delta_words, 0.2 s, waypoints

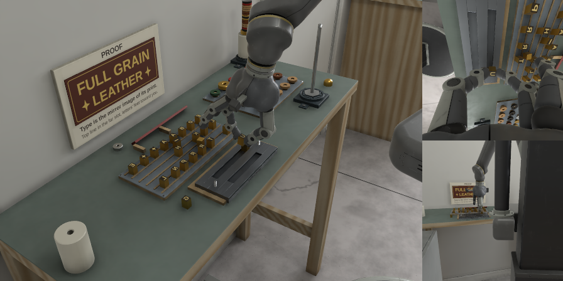R 59 563 834, -17 98 11, -80 -21 56, 11, tips 0 -18 175, 30 95 176, 0 16 177, -30 100 174. Base. Camera 631, -2 57 82, 100 3 0

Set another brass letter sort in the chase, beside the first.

R left 1 down 2 tipaway 0 close 11t500508497i500500500m500487495r500497501 B500500500
